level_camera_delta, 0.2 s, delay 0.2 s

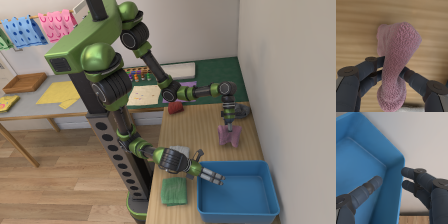R 69 861 505, 86 43 -27, 17 -74 -65, 30, tips 0 -24 146, 12 23 147, -12 23 146. L 179 938 845, 0 100 -2, -7 -2 -100, 7, tips 0 12 144, 12 -12 146, -12 -12 146. Base. Camera 1062, -11 66 74, 99 17 0

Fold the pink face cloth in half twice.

R500500500500500500499t500500500i500500500m500500500 L450497457496502500493t500492497i500506498m500506498 B500500500
